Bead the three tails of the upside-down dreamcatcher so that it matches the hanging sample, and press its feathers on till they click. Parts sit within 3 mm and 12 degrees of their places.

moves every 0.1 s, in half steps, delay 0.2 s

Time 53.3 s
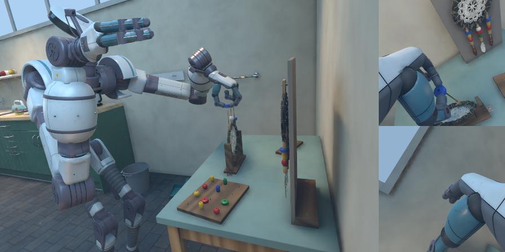C515 R475478398599497514514509401119t521486652i530630654m506630655e389589426 L536552503501600499410501543010t524463633i526423635m508444579e508548620

L499506494
L501506498
L504506501
L504508501
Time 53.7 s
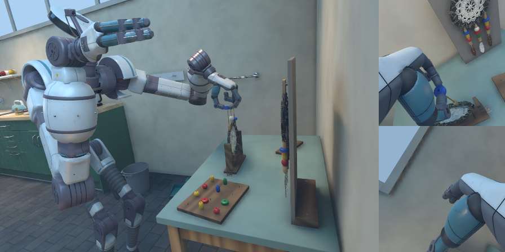C515 R475478398599497514514509401119t521486652i530630654m506630655e389589426 L536554502501600499410502543010t524463633i526423635m508444579e508549619

L504506501
L502506501
L502506500
L502508500
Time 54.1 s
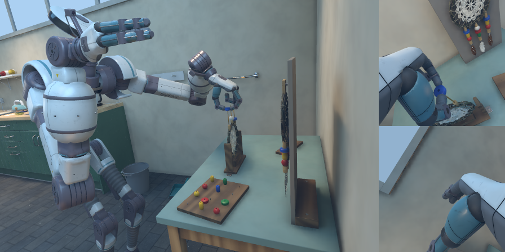C515 R475478398599497514514509401119t521486652i530630654m506630655e389589426 L536555502501600499410502543010t524463633i526423635m508444579e507549619

L500510500
L498512500
L498512500
L500512500
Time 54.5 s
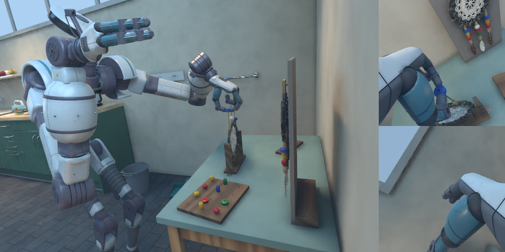C515 R475478398599497514514509401119t521486652i530630654m506630655e389589426 L536557502501600499410502543010t524463633i526423635m508444579e507550620

L500512500
L500512500
L500510500
hold
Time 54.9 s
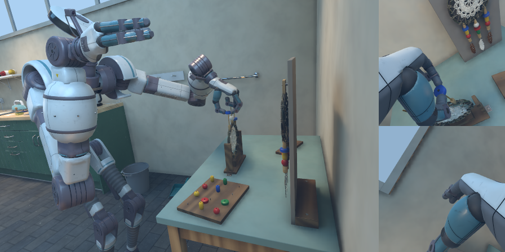C515 R475478398599497514514509401119t521486652i530630654m506630655e389589426 L536560502501600499410502543010t524463633i526423635m508444579e506551621

hold
hold
L500512500
L500526500
L500542500e492508510
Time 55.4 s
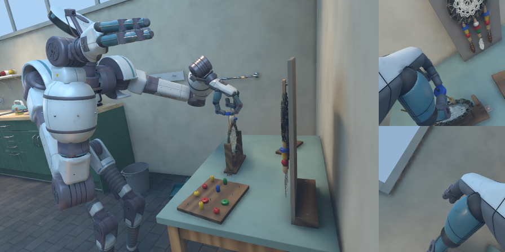C515 R475478398599497514514509401119t521486652i530630654m506630655e389589426 L536561502501600499410502543010t524463633i526423635m508444579e506551621

L500552500
L500548500t501496499i501506497m500500499
L500534500t501497499i501504498
L500516500t500499500i500501500m501500500
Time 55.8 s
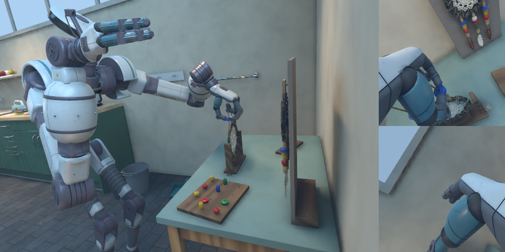C515 R475478398599497514514509401119t521486652i530630654m506630655e389589426 L536568502501600499410501543010t524463633i526423635m508444579e504553623

L500506500t499500500i500500501m500500501
Li500499500
Lt500501500i500499500
Li500499499
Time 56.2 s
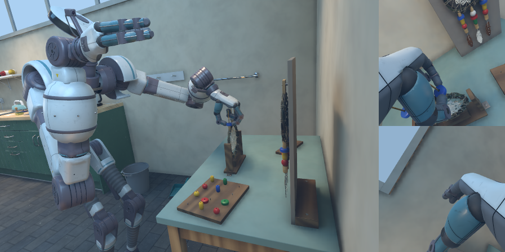C515 R475478398599497514514509401119t521486652i530630654m506630655e389589426 L536573502501600499410502543011t524464633i526422635m509444579e503555624

Lt500504501i499497500
Lt500508500i499491499m500501504
Lt500509500i498490500m500501508
Lt500505499i499493500m500502509
